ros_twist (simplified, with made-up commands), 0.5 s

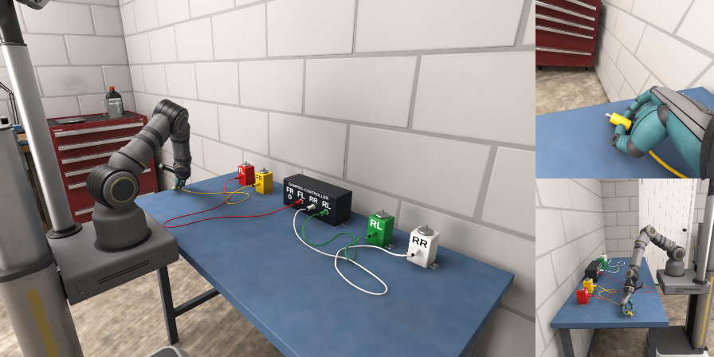R 401 400 7, -27 32 -91, 76 65 0, 3, tips 15 27 90, 15 48 91, 6 37 55. Base. Camera -122 -855 526, 60 72 -34, 76 -65 -2

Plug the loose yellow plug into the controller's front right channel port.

twist: {linear: {x: 0.028, y: -0.096, z: 0.073}, angular: {x: 0.00, y: 0.01, z: -0.47}}
gripper: {position: 0.000}
thumb: {thumb_x: 0.000, thumb_y: 0.002, thumb_z: 0.000}
index: {index_x: 0.000, index_y: -0.002, index_z: 0.000}
middle: {middle_x: 0.000, middle_y: 0.000, middle_z: -0.003}
cmd_vel: {linear: {x: 0.000, y: 0.000}, angular: {z: 0.000}}
